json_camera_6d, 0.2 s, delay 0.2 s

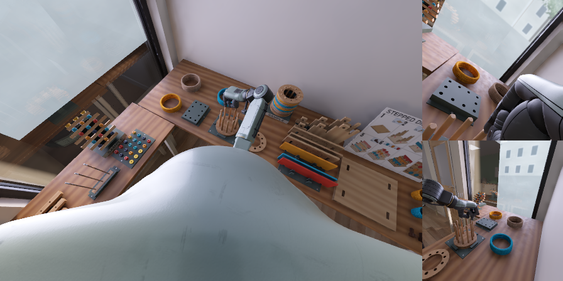R 94 -213 899, -18 28 94, -74 -67 6, 0, tips 27 53 97, 23 59 150, 7 52 90, -14 49 80. Base. Head 5 64. Camera 1712, 0 -44 -90
{"arm": {"position": [0.094, -0.213, 0.899], "rotation": [-0.648, 0.686, -0.331, -0.740, -0.670, 0.060], "gripper": 0.000, "thumb": [0.027, 0.053, 0.097], "index": [0.023, 0.059, 0.150], "middle": [0.007, 0.052, 0.090], "ring": [-0.014, 0.049, 0.080]}, "base": [0.000, 0.000, 0.000], "head": [0.094, 1.119]}

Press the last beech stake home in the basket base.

{"arm": {"position": [0.094, -0.205, 0.916], "rotation": [-0.648, 0.686, -0.332, -0.739, -0.671, 0.056], "gripper": 0.000, "thumb": [0.027, 0.053, 0.097], "index": [0.023, 0.059, 0.149], "middle": [0.007, 0.052, 0.090], "ring": [-0.013, 0.049, 0.080]}, "base": [0.000, 0.000, 0.000], "head": [0.094, 1.119]}
